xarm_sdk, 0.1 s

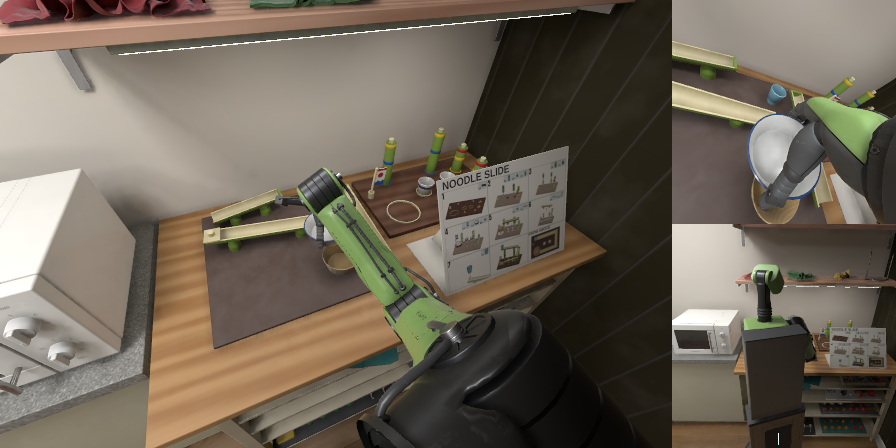R 527 -364 123, -1 0 -100, 65 -76 -1, 96, tips 15 -21 118, 22 115 119, 4 112 121, -12 110 119. Base. Head -40 45. Camera 113 -53 643, 54 -45 -70, -64 -77 0
arm.set_servo_cartesian([526.8, -363.9, 123.3, -179.6, 0.1, 40.7])
arm.set_gripper_position(850)
arm.move_thumb(15.0, -20.8, 118.3)
arm.move_index(21.6, 114.8, 119.1)
arm.move_middle(4.3, 111.7, 121.4)
arm.move_ring(-12.1, 110.4, 119.3)
base.move(0.0, 0.0, 0.0)
head.move(-39.9, 44.8)

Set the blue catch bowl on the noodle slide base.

arm.set_servo_cartesian([526.3, -406.9, 125.1, -179.7, 0.6, 31.7])
arm.move_thumb(14.0, 8.2, 124.3)
arm.move_index(20.6, 91.8, 125.1)
arm.move_middle(4.3, 103.7, 122.4)
arm.move_ring(-12.1, 105.4, 121.3)
